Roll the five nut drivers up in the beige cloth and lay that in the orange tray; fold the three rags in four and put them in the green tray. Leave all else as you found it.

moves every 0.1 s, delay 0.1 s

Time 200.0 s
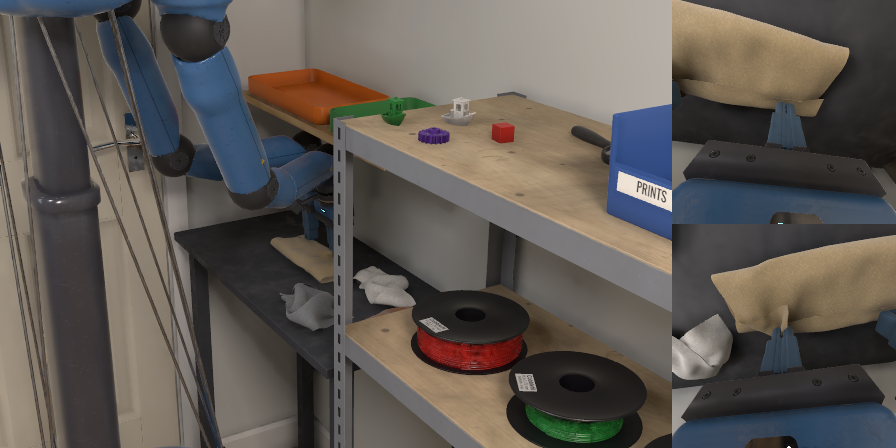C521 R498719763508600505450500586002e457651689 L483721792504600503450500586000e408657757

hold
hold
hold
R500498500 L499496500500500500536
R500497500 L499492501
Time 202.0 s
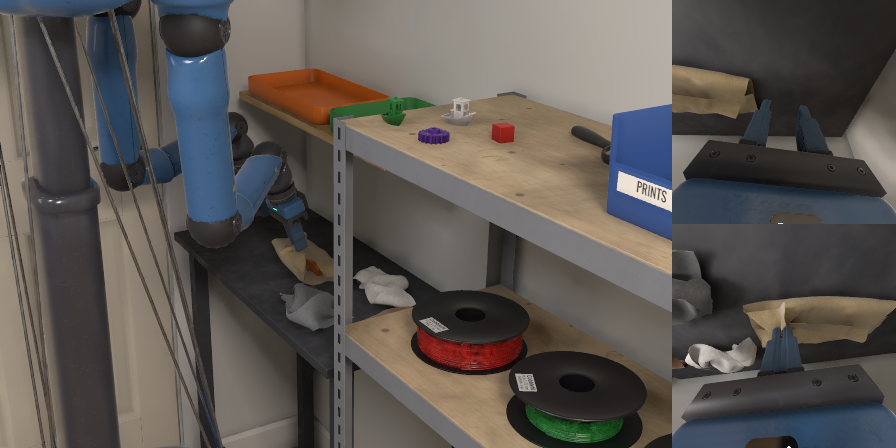C521 R474710748529594517449500586002e440661658 L453709808533594508476500597036e380660742

R476506485501499498500 L489498494501503498500
R479510486501499498500 L489499494500502499500
R481514487501498499500 L490500495500502499500
R483516489500498500500 L491500495
R484517490500498500500 L492500495500501500500
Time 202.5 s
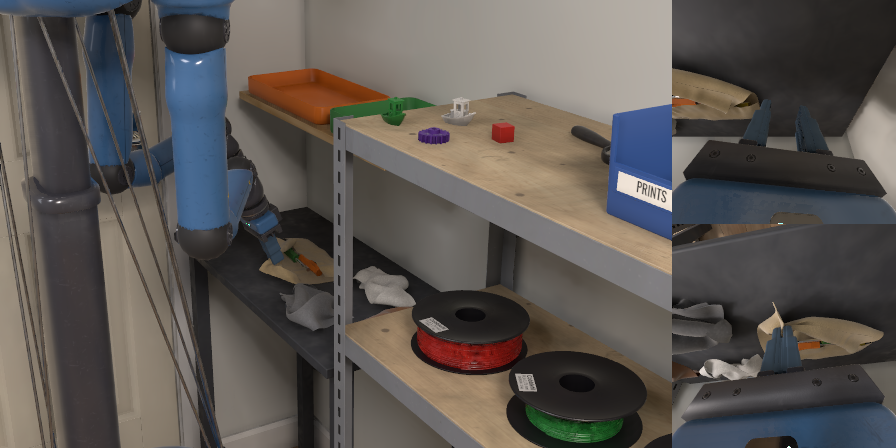C521 R463715740532593520446500584002e438661648 L447709805537593507481500598036e377660736

R486516491 L493500496
R489514492 L495500497500501500500
R493510494 L497500498
R496506497
R498503499500500501500
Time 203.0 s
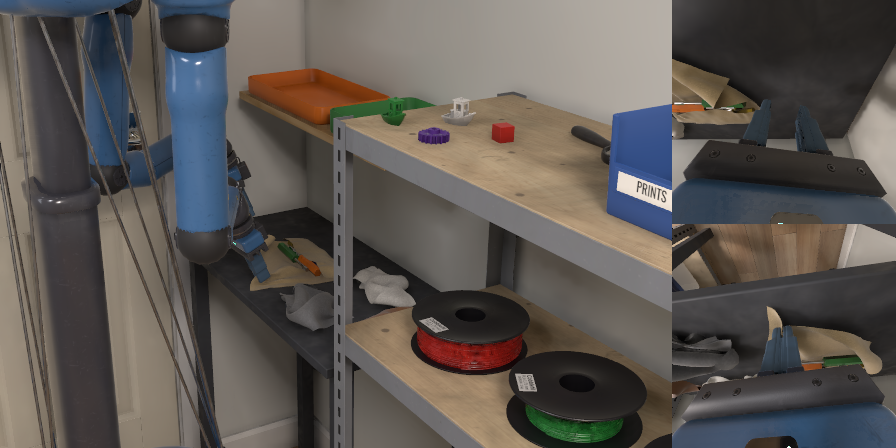C521 R457723736532593521445500584002e439660644 L444709803537593507482500598036e375659734

hold
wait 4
R500500500500500500532
hold
hold
hold
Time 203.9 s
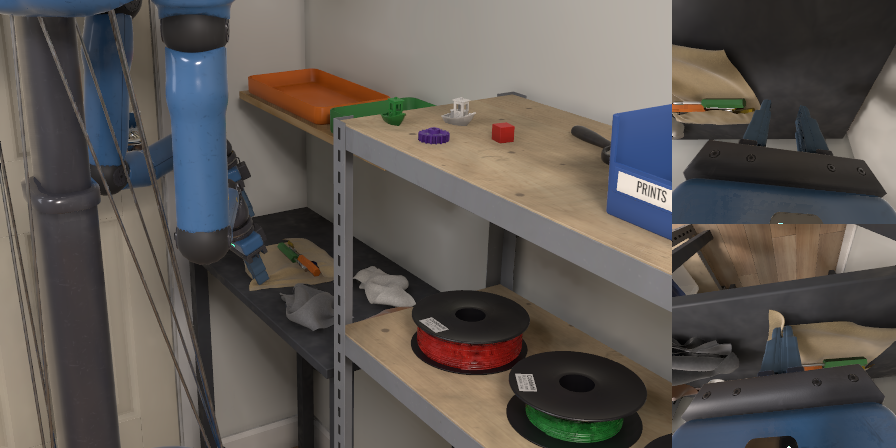C521 R456723736531593521445500584007e439660644 L444709803537593507482500598036e375659734

hold
hold
hold
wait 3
R500496500 L502500498500499501500
R501492501499500501500 L504500497499498501500
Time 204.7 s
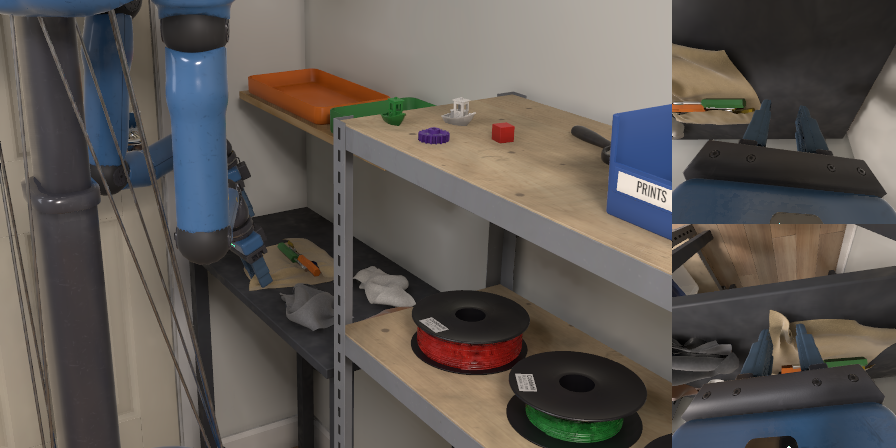C521 R456723736531593521445500584034e439660644 L444709803537593507482500598036e375659734

R504487503499500502500 L509500495499496502500
R508484505498500502500 L514501492499494503500
R514484509498501503500 L519502489499493504500
R519486513498501504500 L522502487499492504500
R524488516497501503500 L524503485498491505500
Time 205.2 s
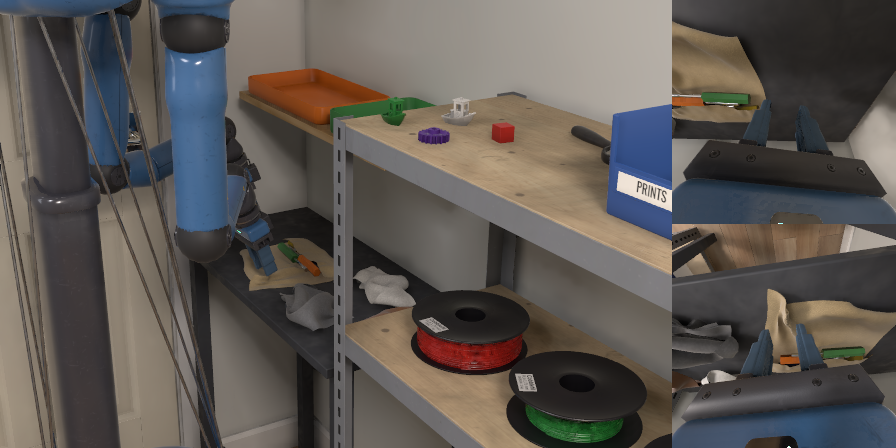C521 R461716739527595518446499584034e438661650 L451710798531595509472500596036e376660739

R527491518497502503500 L525503484498491505500
R528493519498502504500 L524502484498492504500
R528495519498502504500 L523502486498493504500
R528498519497501503500 L522502487498494503500
R528501519497501503500 L520503488498495503500
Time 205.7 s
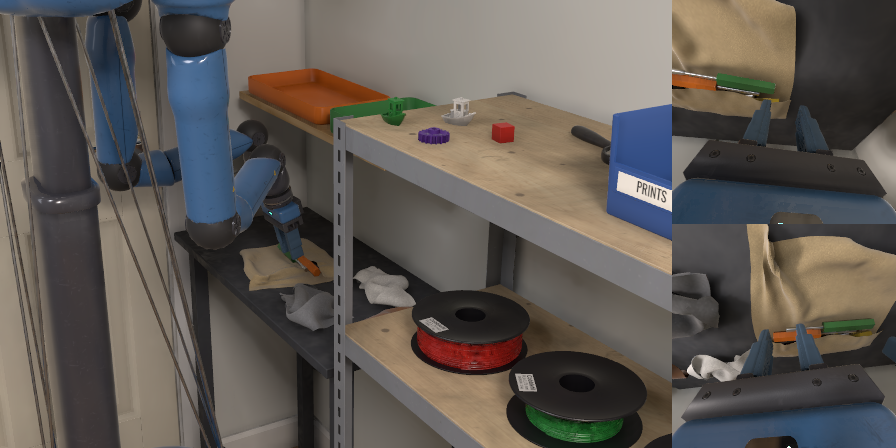C521 R476712749520597512448500586034e443660667 L465711790520597510457500590036e383661746

R527501518498501503500 L519503490498495503500
R524501516499501503500 L517502492498496502500
R517501512499500502500 L512501493499497501500
R511500507499500501500 L507500495499498501500
R505499503
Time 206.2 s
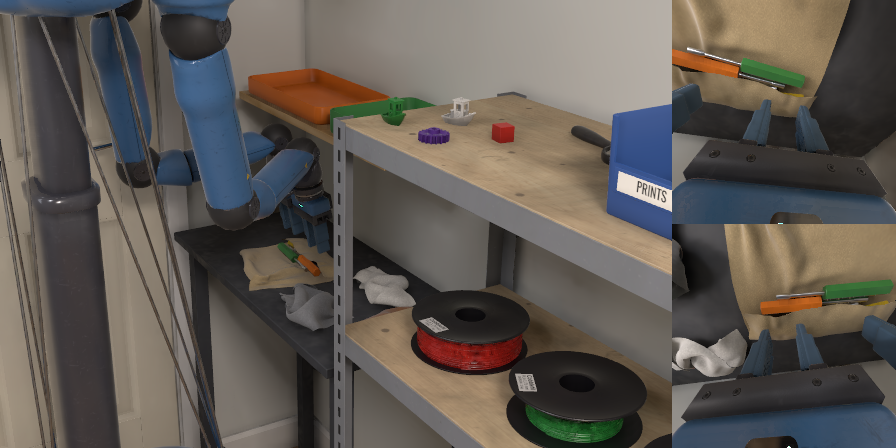C521 R489713757515599509449500586034e449656679 L473713785515598509450500586036e391660749

L500500499
hold
hold
R499501500500501501497 L501501501500500501496
R499503500499501502500 L502502501499501503500
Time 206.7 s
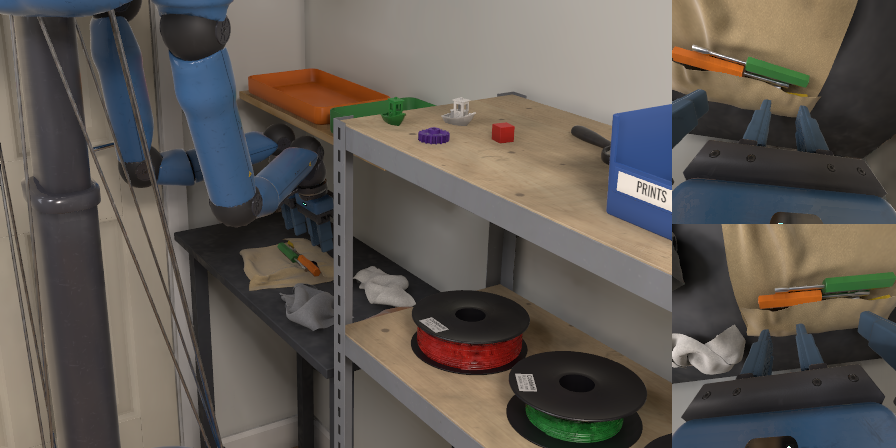C521 R489713758515599508450500586034e450656679 L474713785515599509450500586036e392660750

R499504500497501504500 L504504501497502504500
R499505501497502506500 L506505502497502505500
R499506501497503507500 L506505503497502506500
R499505500496502506500 L505505502497502506500
R499503500497502504500 L504504501497502505500
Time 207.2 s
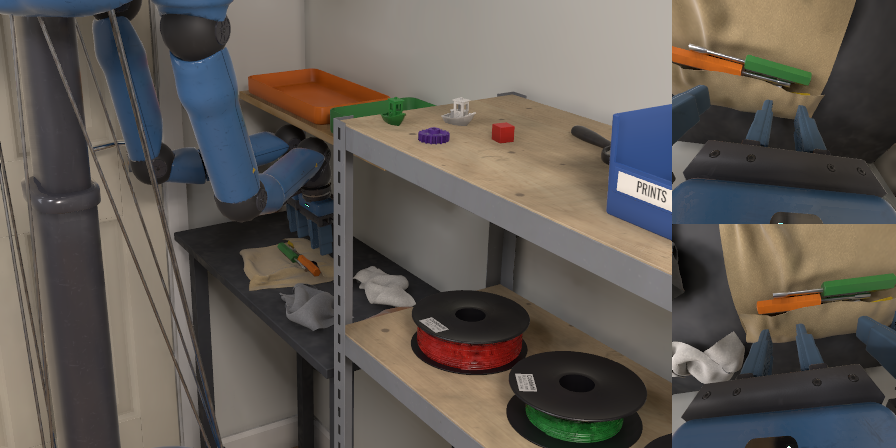C521 R489715758505600503453500588033e453654684 L476715786506600503453500588032e400659753

R499502500499501503500 L503502501498501503500
hold
hold
hold
R500501500499500501500 L500501500500501501500
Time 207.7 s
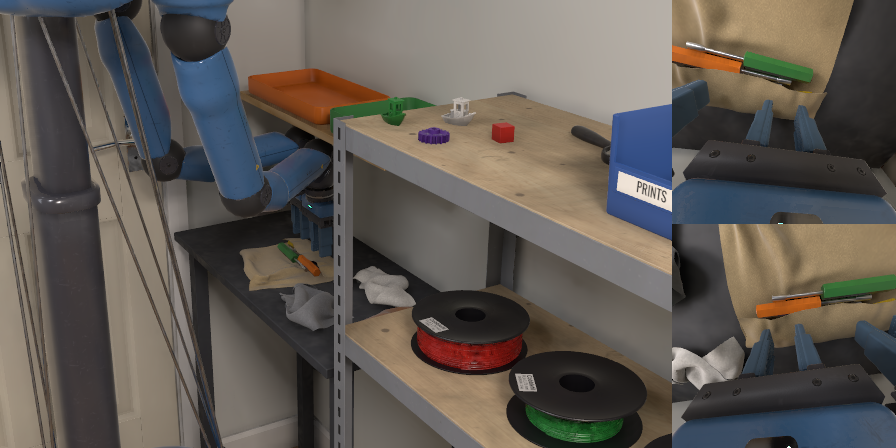C521 R489716758502600501454500589031e454654685 L477716786502600501454500589032e403659754

R500504500 L500503500
R500505501499500501500 L500505500499500501500
R500505500 L500506499
R500505500 L500505500
R499506500 L500505500
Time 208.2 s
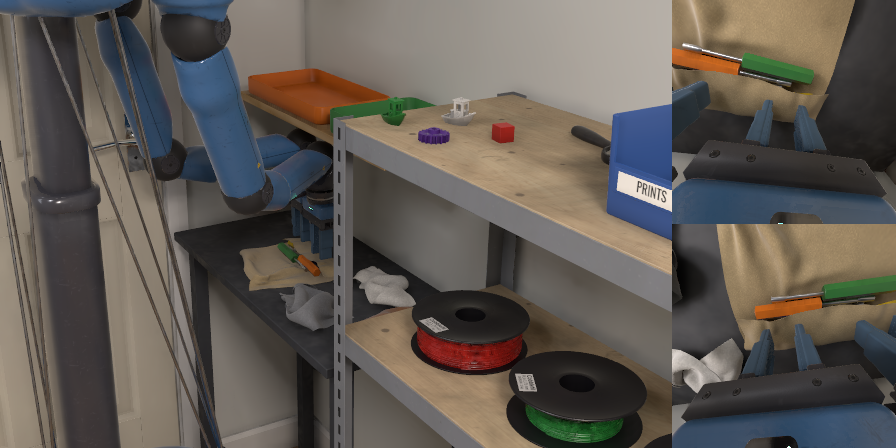C521 R489719758500600499454501589031e454653687 L477719786500600500454500589032e404658755

R499505500 L499505500
R500505499 L499505499
R500504500 L500505500
R500503500
L500501500
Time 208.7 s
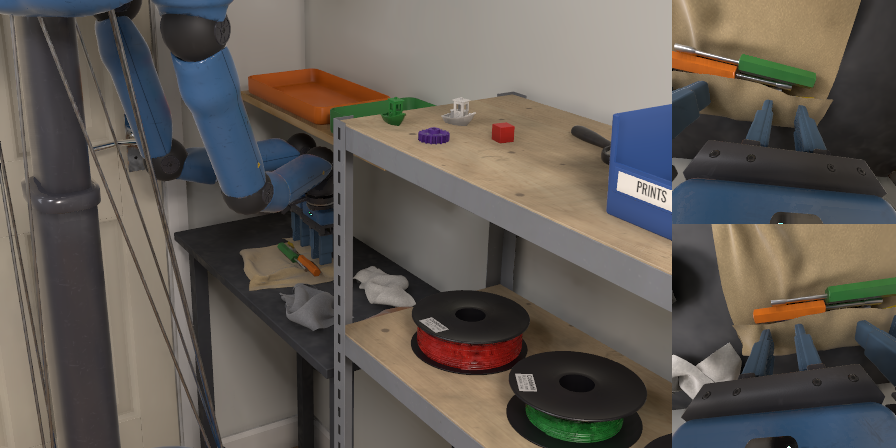C521 R489721758500600500454500589031e455653687 L477721786500600500454500589032e404658755

R500499500 L500500500
hold
L500500500
hold
hold
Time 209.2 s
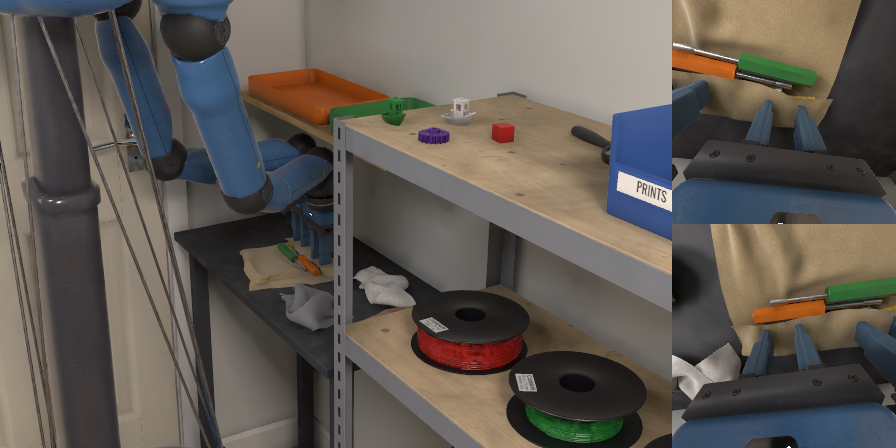C521 R489721758500600500454500589031e455653687 L477721786500600500454500589032e404658755

hold
R500500500
R500501500 L500501500
R500502500
R500503500
hold
L500501500
hold
L500502500
R500502499
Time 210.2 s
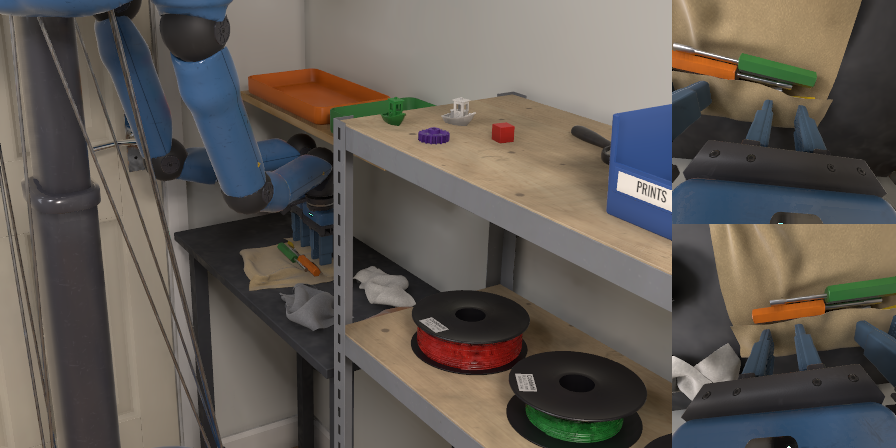C521 R489721758500600500454500589031e455653687 L477721786501600500454500589032e404658755

hold
hold
R500502500500500500493 L500502500500500501493
hold
R500503500 L500501500
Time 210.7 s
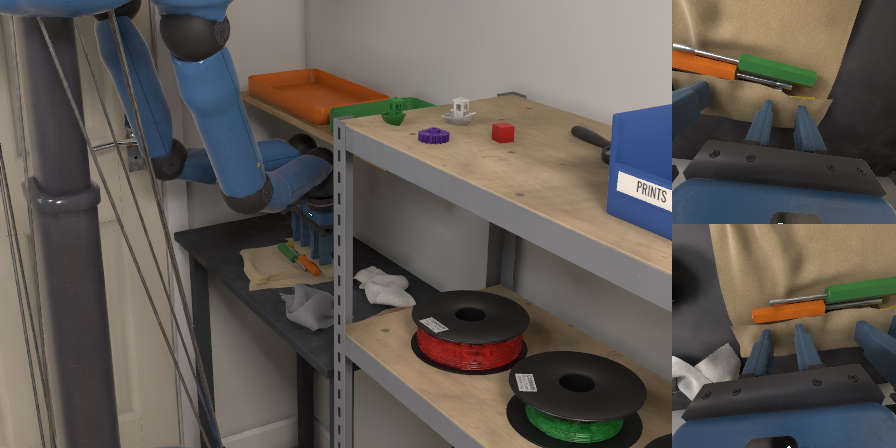C521 R489721758500600500454500589031e455653687 L477721786500600500454500589032e404658755

R500503500500500500504 L500501500500500500504
L500501500500500500493
R499503499499500501493
hold
R500503499500500500500 L500502501500500500504
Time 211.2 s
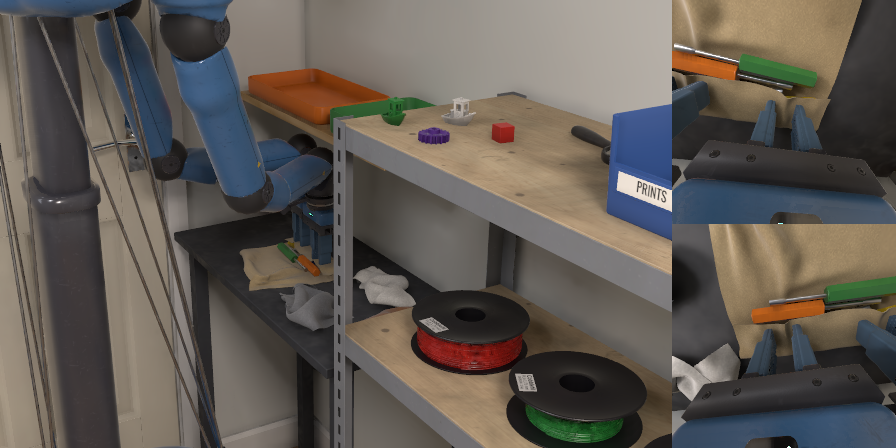C521 R489722759500600500454500589025e455653687 L477721786500600500454500589018e404658755

R500503499500500500504 L500502501500500500493
hold
R500503499500500500493 L500501501
L500501501500500500504
L500501500500500500504
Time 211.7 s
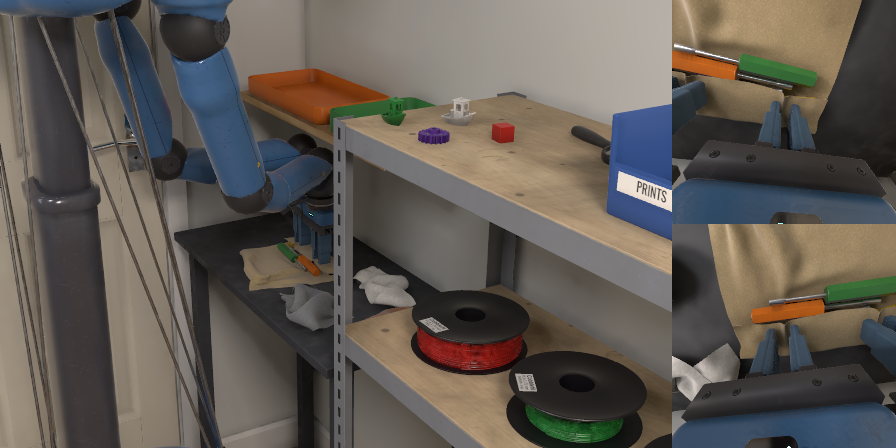C521 R489721759500600501454500589019e455653687 L477721786500600500454500589012e404658755

L500501500500500500504
R500504498499500500496 L500502501
L500502501500500500504
R500503498499500500497
L499501502501500501504
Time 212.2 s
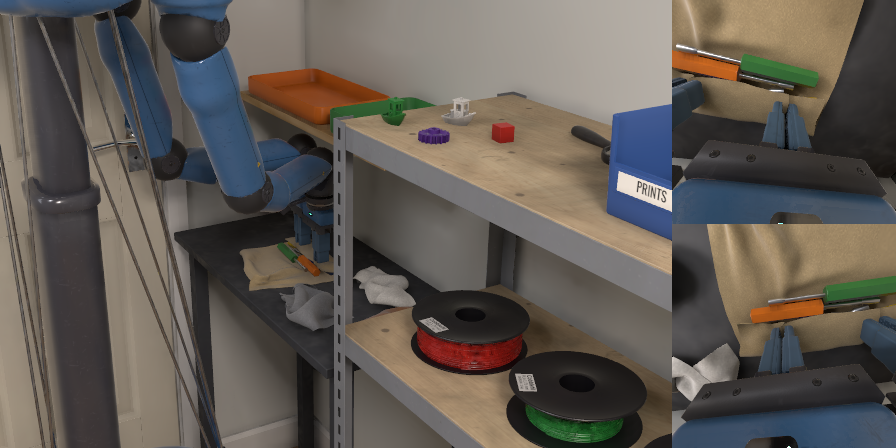C521 R489721759500600500454500589000e455653687 L478721786501600500454501589008e404658755

hold
L500502501
hold
L499502501500500500504
hold
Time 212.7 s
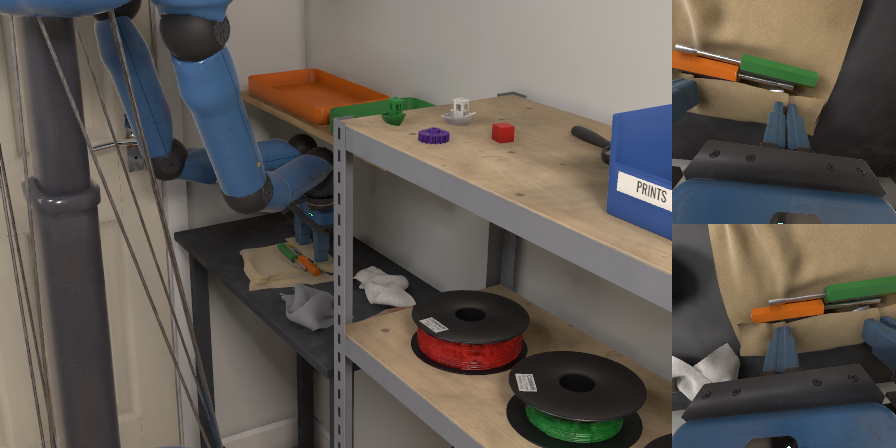C521 R489721759500600500454500589000e455653687 L477721785500600500454500589006e404658755

L500502502500500500504
R500504498
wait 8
L499503502
hold
L499502501
hold
hold
hold
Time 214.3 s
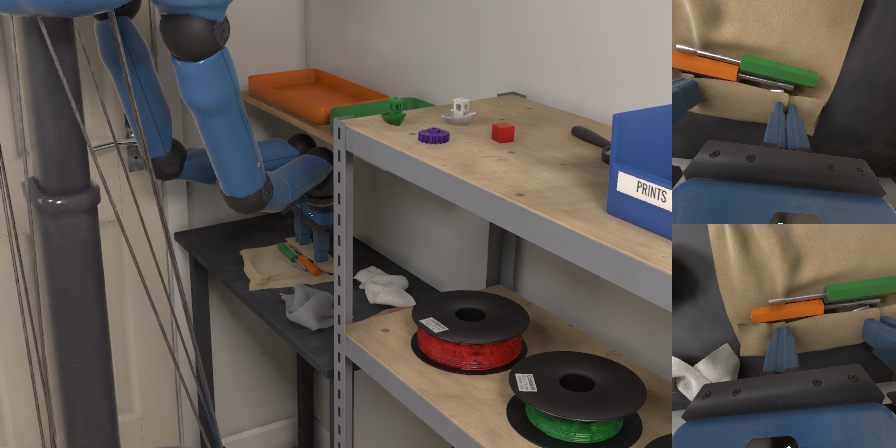C521 R489721759500600500454500589000e455653687 L478721786501600499454501589006e404658755

R500503498 L499503502
hold
R500504498
L499502502
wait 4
L499503501
hold
hold
L499502502
R499504499 L500502501
L500503501
R499504500 L500503500
hold
R499504500 L501502500
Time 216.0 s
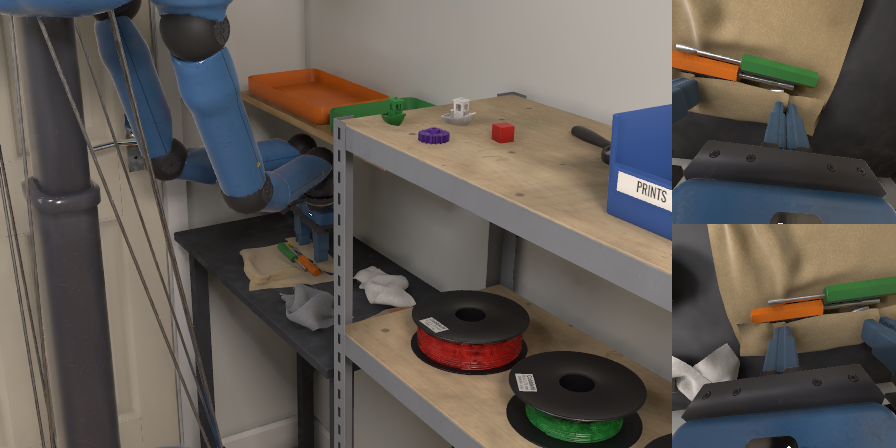C521 R488721759500600500454500589000e455652687 L478721785500600500454500589005e404658755

R499503501 L501502499
L501503499500500500504
L500503500
hold
hold
hold
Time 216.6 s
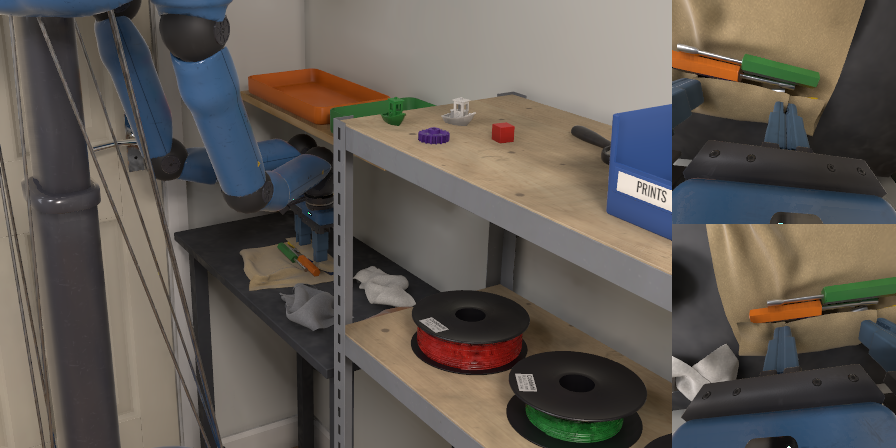C521 R488721759500600500454500589000e455652688 L478721785500600500454500589005e404658755

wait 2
R500501499
R500499499
R501498499
R502497499
R502497499
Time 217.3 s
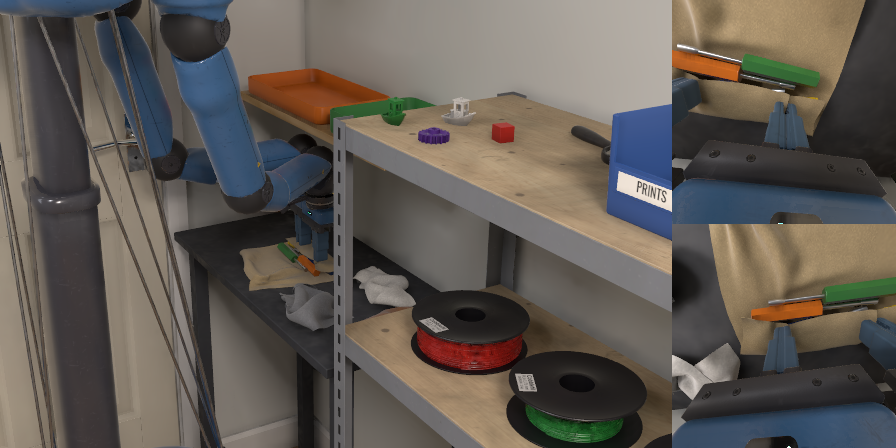C521 R489720759500600500454500589000e455653687 L478721785500600500454500589005e404658755

hold
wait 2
R500500500500500500535
R501500499
hold
hold
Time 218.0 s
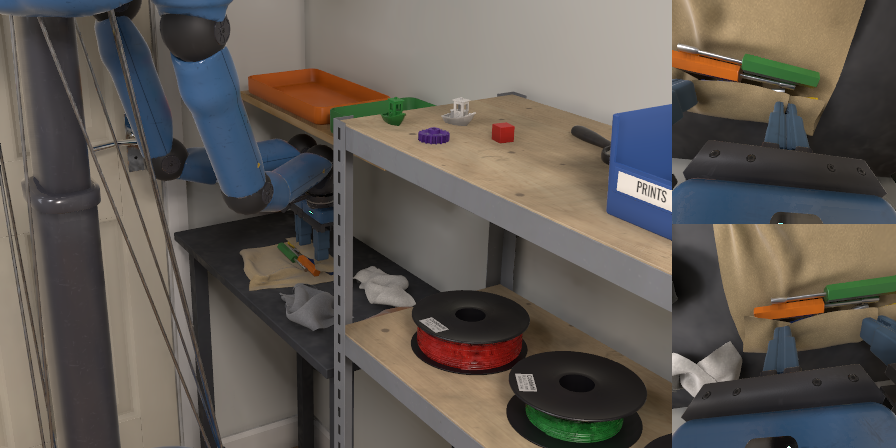C521 R489720758500600500454500589007e455653687 L478721785500600500454500589005e404658755

hold
hold
hold
hold
R503502501500494501500
R505503501500488501500
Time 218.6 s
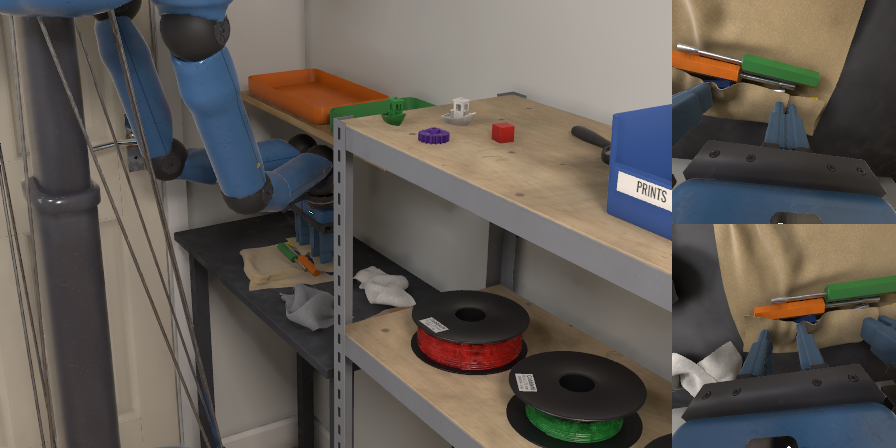C521 R489720758500600500453500588035e455653687 L478721785500600500454500589005e404658755

R505502502500488500500
R504501503500490500500
R503501502
R501501500500499500500
hold
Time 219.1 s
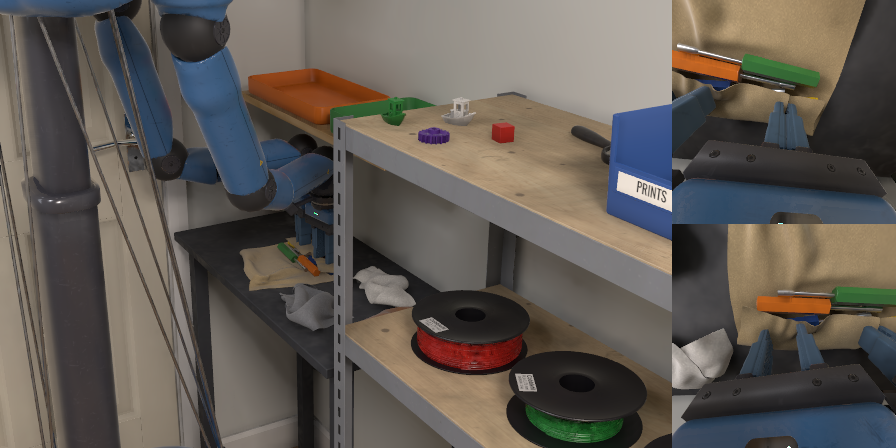C521 R491721759499600500439500579035e456652688 L478721785500600500454500589005e404658755

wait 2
R500501500
R500502500
R501503501
R501504500
R500504500
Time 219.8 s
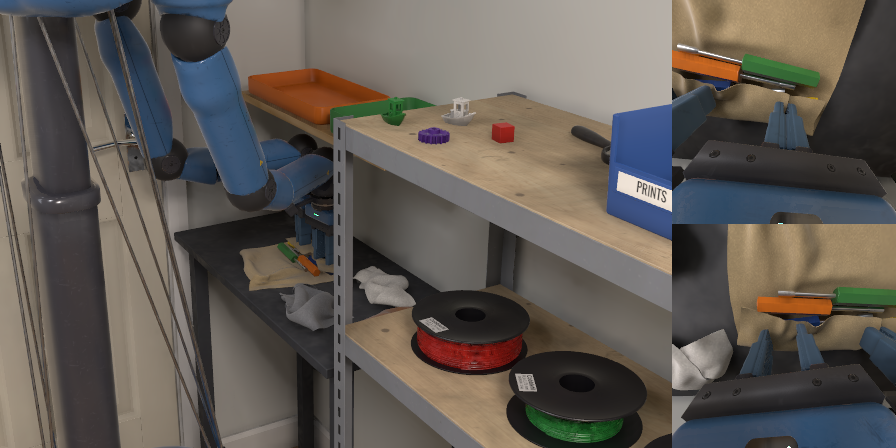C521 R491722759499600500439500579035e456652689 L478721785500600500454500589005e404658755

hold
hold
R500503500
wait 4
R500503500500500500493
hold
hold
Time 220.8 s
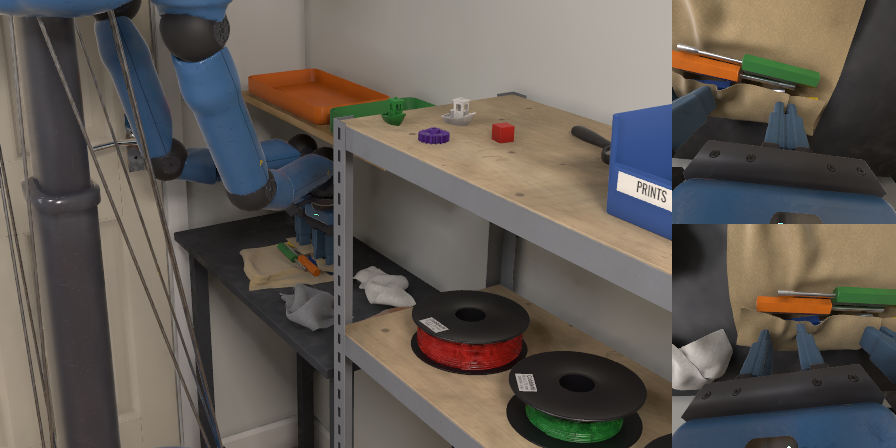C521 R491721759499600500439500579031e456652689 L478721785500600500454500589005e404658755

R500503500500500500493
R500503499500500500493
R500504499500500500493
R500503499500500500493
R500503499500500500493
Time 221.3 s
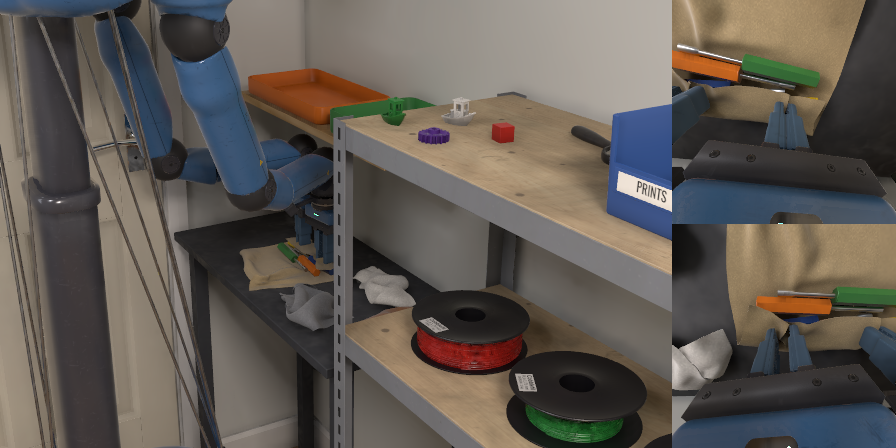C521 R491721759499600500438499579014e456652688 L478721785500600500454500589005e404658755

R501504500500500500494
R501504500500500500496
R500503499499500500497
hold
R501503499500500500497
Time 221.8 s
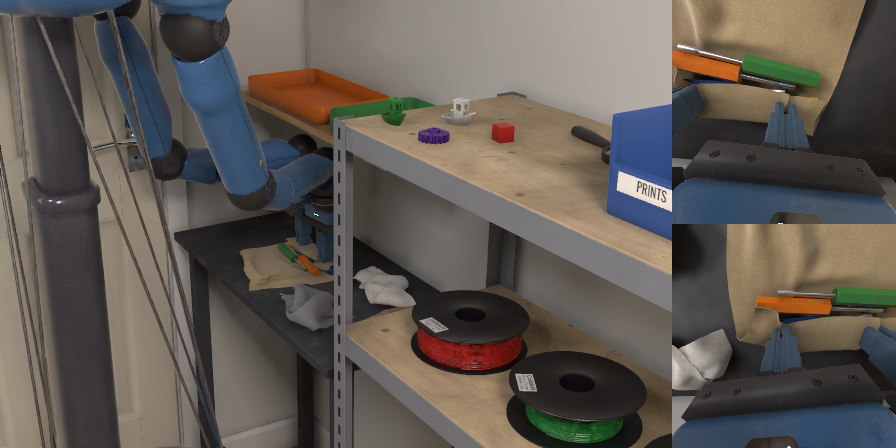C521 R491722759499600500438500579002e456652689 L478721785500600500454500589005e404658755

hold
R500504499
R500504499500500499504
hold
hold
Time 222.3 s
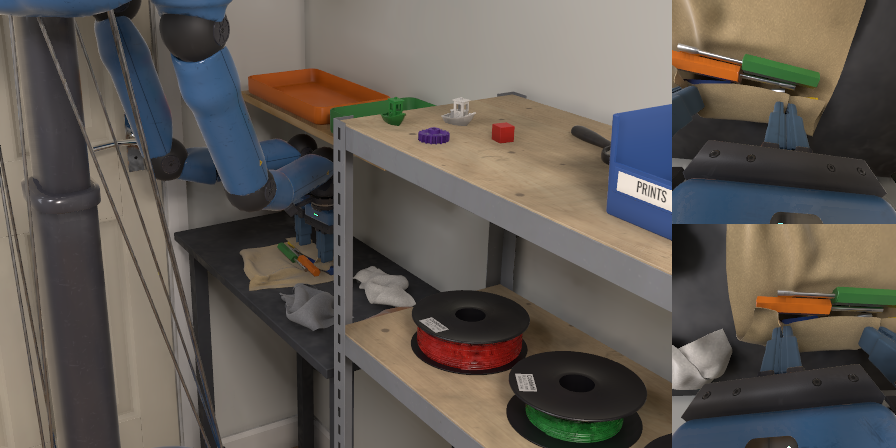C521 R491721759500600501438499579002e456652688 L478721785500600500454500589005e404658755

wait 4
R500502499 L500501500
R500500499500501499500 L499499500501499500500
R500498499 L499497500501499499500
R499496498501501499500 L499495500501500498504
R499494498501501498500 L498495500501500498500
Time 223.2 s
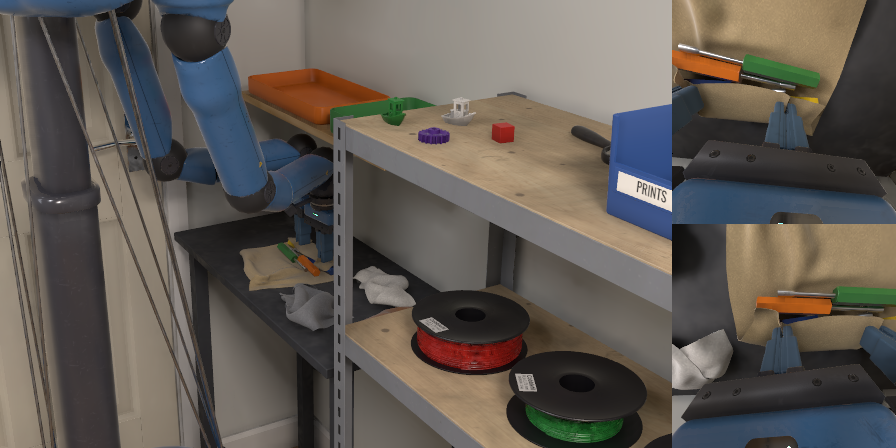C521 R491721759501600501439500579002e455653687 L478721785501600501454500589002e402659754

R498494498501502498500 L497495500501500498504
R498495498501502498500 L498494500502500498500
R499495498501501498500 L498495500502500498500
R499496498500501498500 L498496500
R498497498501502497500 L497496499501499498500
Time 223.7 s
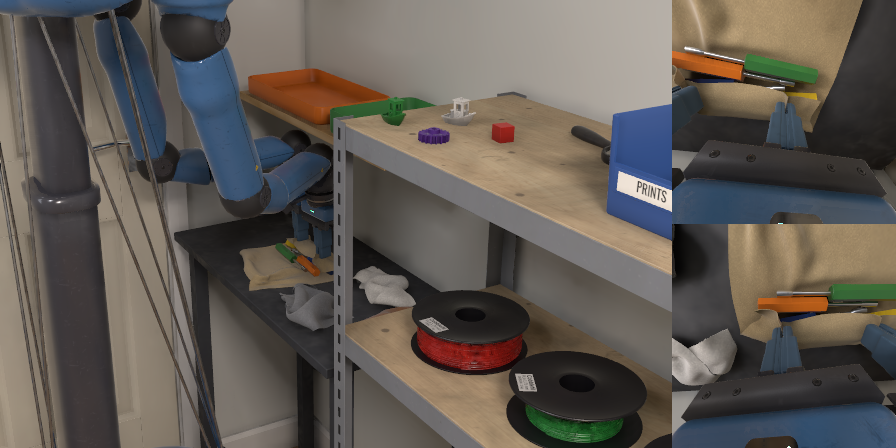C521 R490718758504600504441499581002e453654684 L477718784505600503454500589002e399659753

R497497497501502497500 L496497499502499497500
R496497497501501497500 L495497499502500498500
R496497497501501498500 L496496499502500498500
R497498496501502498500 L496497498502500498500
R497498497501502497500 L496498498502500498500
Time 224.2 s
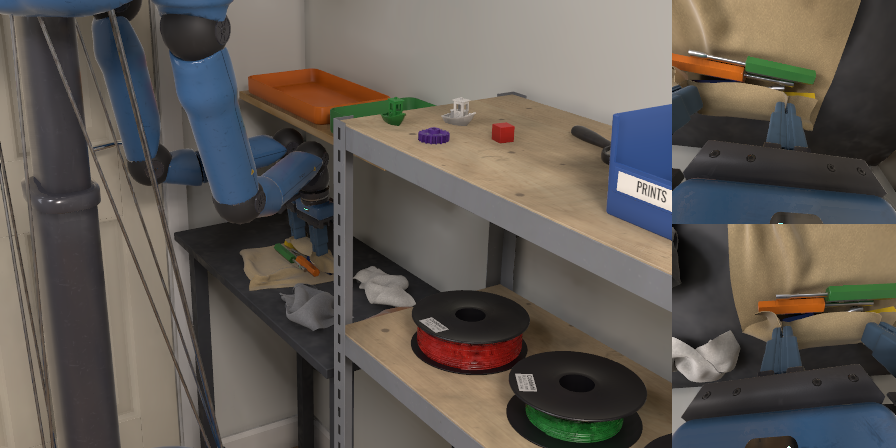C521 R488716757509599506443500582002e450656680 L475716783510599505454500589002e394660751

R497498497501501497500 L496498499502500497500
R497498497502501497500 L495498499502500497500
R496498497502502497500 L495498498502500498500
R496499496501502497500 L496499498502500498500
R497500496501501497500 L496499499502500497500
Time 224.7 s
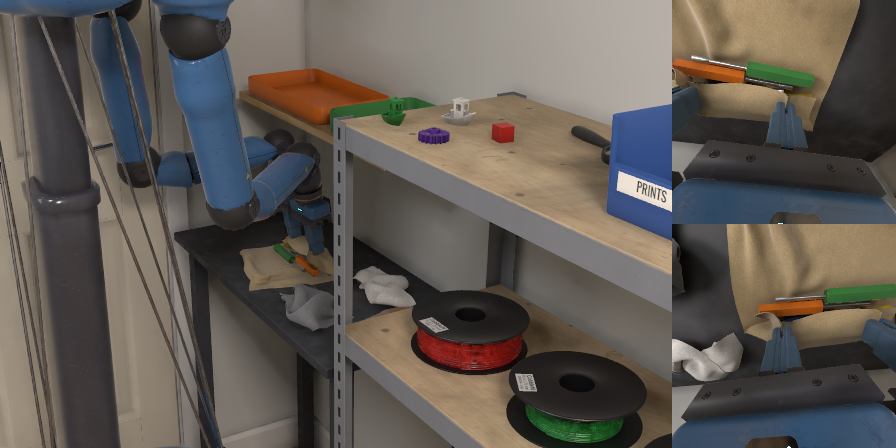C521 R486715756514599509445500584002e448657676 L472715782515599508454500589002e389661748

R497500497502501497500 L496499499502499496500
R497500497502502496500 L495500498502499496500
R496500496502502496500 L495500498502500497500
R496501496502502496500 L495501499503500497500
R497501496501502496500 L496500499503500497500
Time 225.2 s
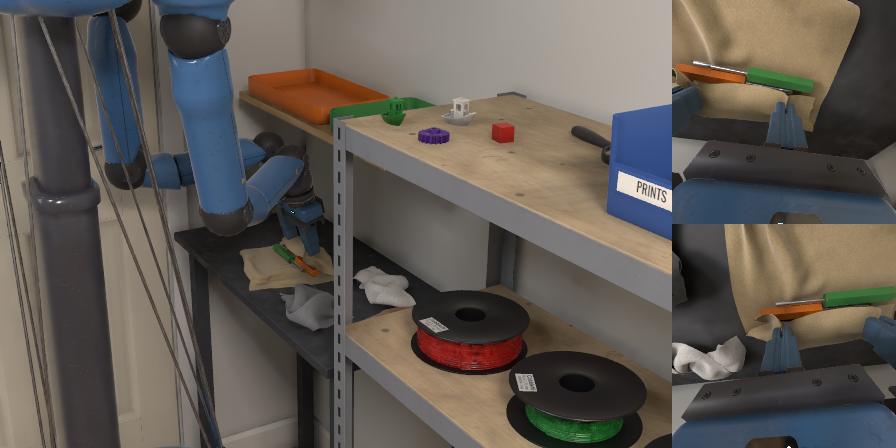C521 R484715755520597513447500585002e445659671 L470715781521597511454500589002e382661746

R497501497501501497500 L496500498502500497500
R497501497502501497500 L496501499502499496500
R497501497502502496500 L495501499502499496500
R497501496502502496500 L495501499503500496500
R497502496502501496500 L495501498503500497500
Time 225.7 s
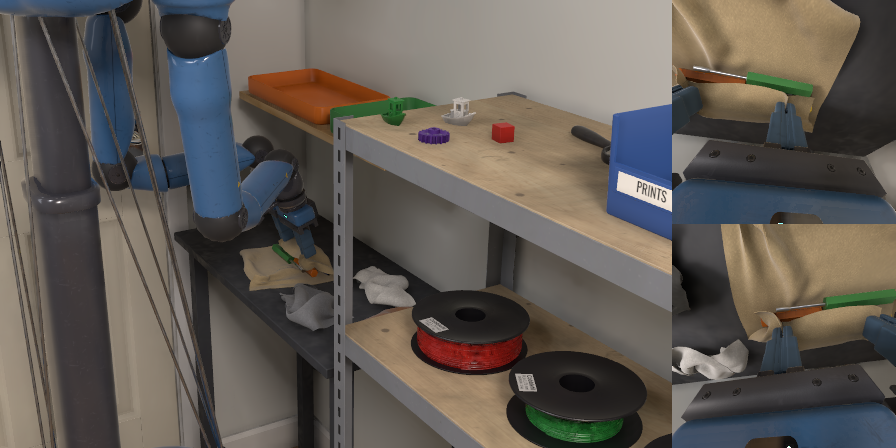C521 R482716754527595516449500586002e443660667 L468716780528595514454501589002e376660744

R496503496501502496500 L496502499502500497500
R497502497501502496500 L496502499502500497500
R497502497502501496500 L496502499503500497500
R497503496502501496500 L496502499503499497500
R497503497502502497500 L496503499502499496500
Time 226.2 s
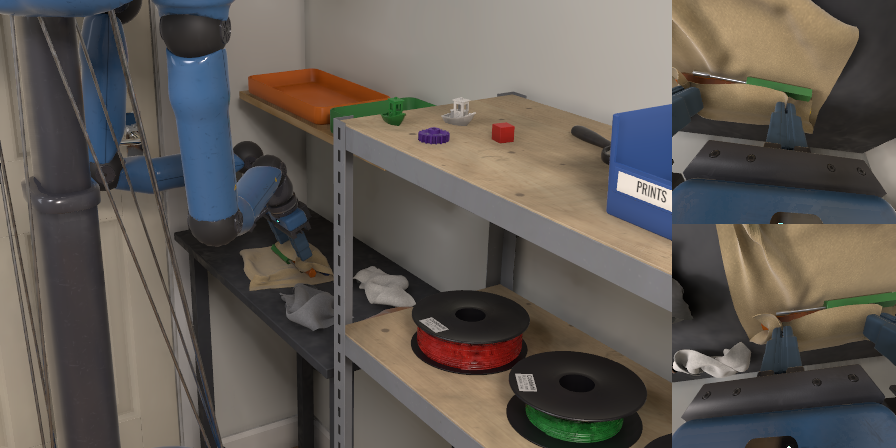C521 R479717752534592519450500587002e441660663 L466717778534592518454500589002e370659742

R498502497501502497500 L496503499502500496500
R497503496501501496500 L496502499502500497500
R497503497502501496500 L496502499502500497500
R498502497502501497500 L496502499502500497500
R499501498
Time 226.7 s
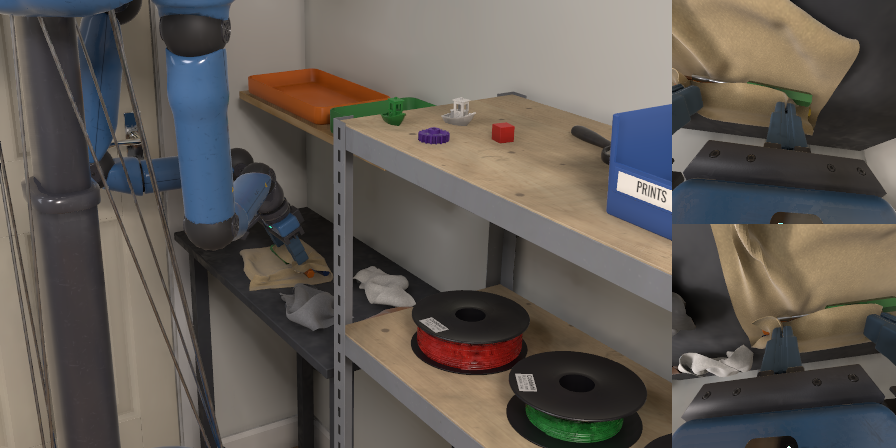C521 R478718751540589522452500588002e440660660 L464718777541589520454501589002e365658740

L499500501
L499500501501499500500
hold
L500500501
R501500498499501500509 L500500501500500500509
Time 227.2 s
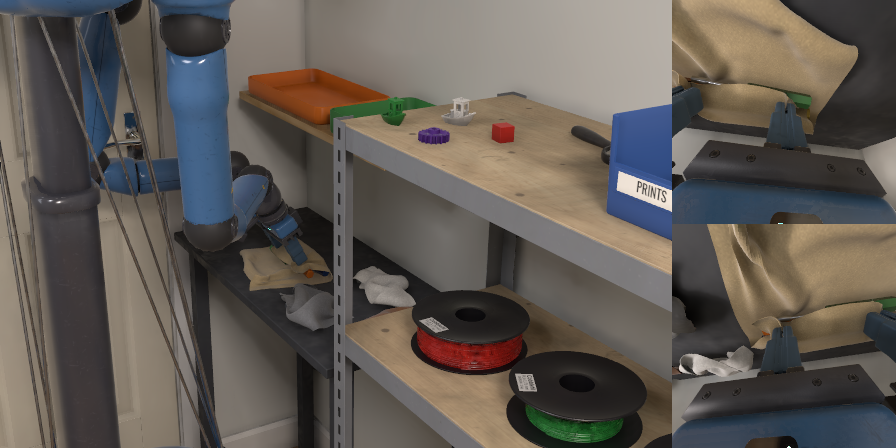C521 R477718751540589523452500588002e440660660 L464718777542588521454500589002e364658740

hold
hold
L499500501
R500500499500501499509
R500500498 L499500502
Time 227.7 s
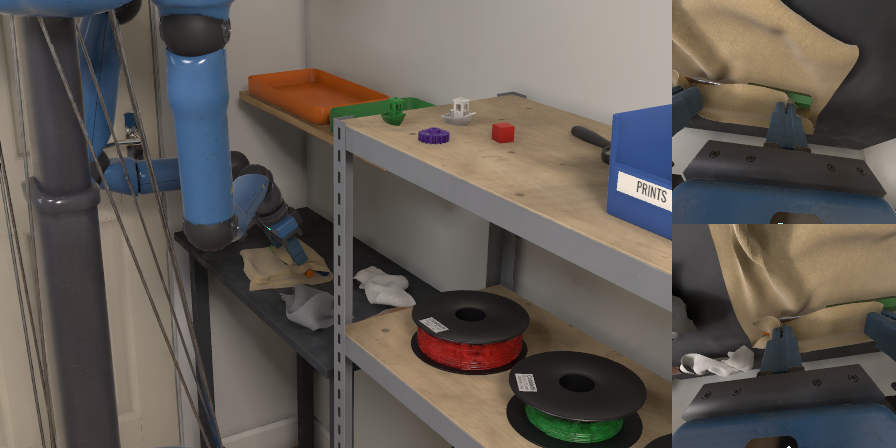C521 R478718751541589522452500588003e440660660 L464718777542588521454501589002e364658740

R501501497 L498500503
R502501496500500500509 L497500503
R502500495 L496500504501499501509
R503500494499501500509 L496500506
R503501492 L495500507501499501509
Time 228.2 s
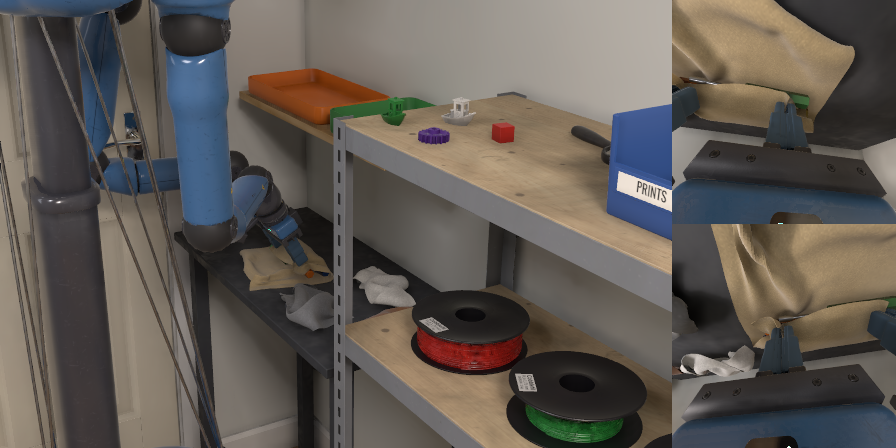C521 R478718750541588523452499588004e439661658 L463718778541588521454500589003e364658739

R503501492499501500509 L495500506
R503501492498501499509 L495500507501500500509
R502500495499500499497 L496499505501500500497
R501500497500500500500 L497499503
R501500498 L499500502500500500500
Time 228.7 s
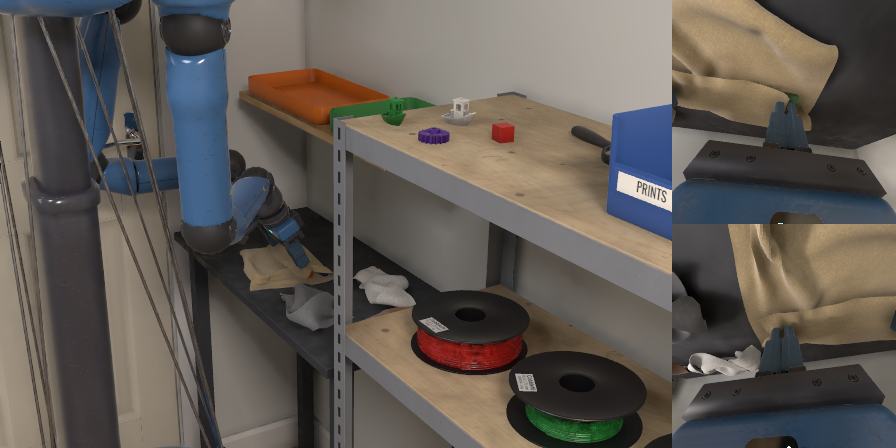C521 R479719747541589522453500588005e439661656 L461718781541588522454500589004e363658738

L500500501500500500509
hold
L500500500500500500497
L500500500500500500536
hold
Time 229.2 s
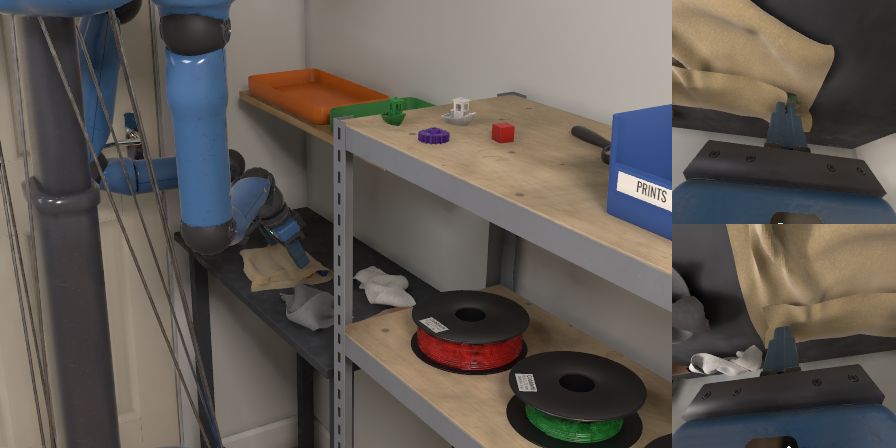C521 R479719747541589522453500588000e439661656 L461719781541588522454500589003e363658738

hold
hold
hold
hold
hold
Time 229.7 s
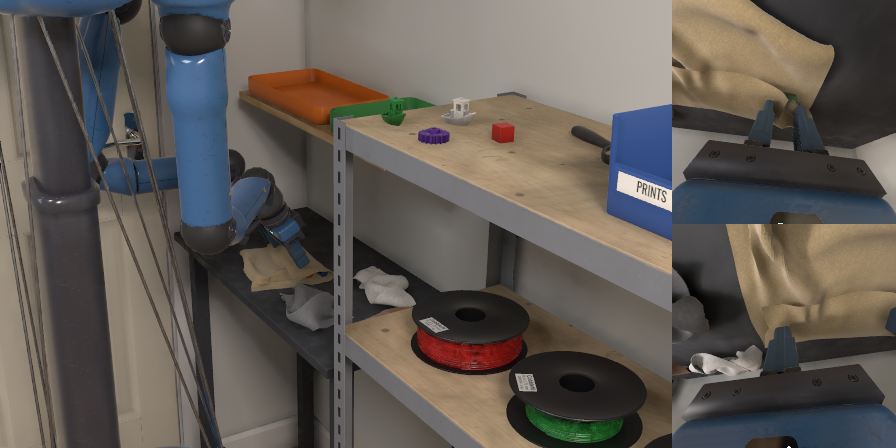C521 R479719747541589522453500588000e439661656 L461719781541588522454500589038e363658738

hold
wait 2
R499497499500500500538 L499497500
R498493498 L497493500
R495489497500500501500 L493489499
R490487495499499502500 L489487497499499502500
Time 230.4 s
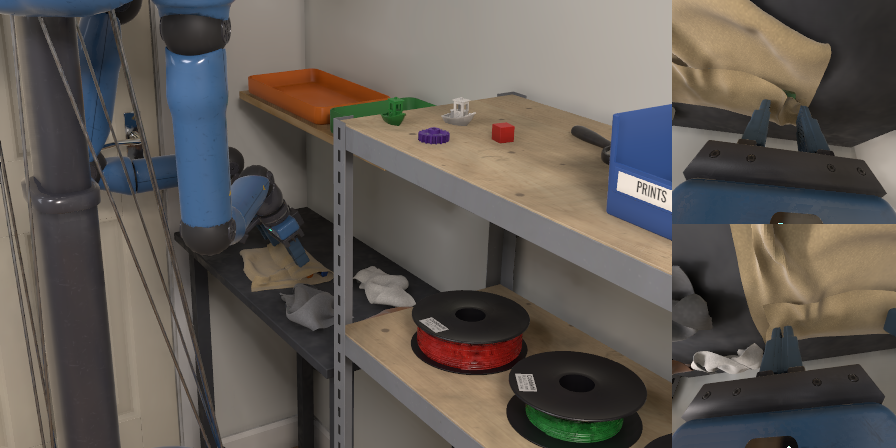C521 R478716746540589522453500588017e439661655 L460716781541588522454500589038e362657737

R483488491498498503500 L483489493498498504500
R477491488497497504500 L478491489497498505500
R474494487497496505500 L475494488496498505500
R475496488497497506500 L475496488497498506500
R481497490497498505500 L481497491498498505500
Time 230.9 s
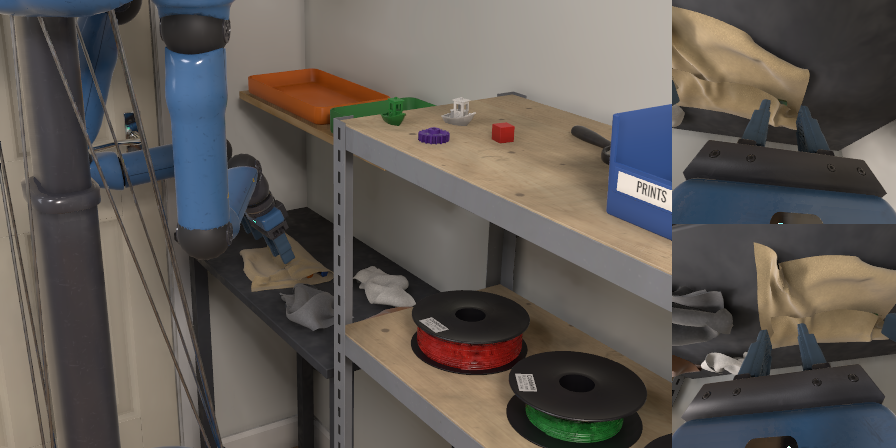C521 R466711740532593519448500585038e438661649 L447711776532593519450500587038e355655734

R488498494498498503500 L489498495498499503500
L495500498
R499500499
L500500500
R500500500
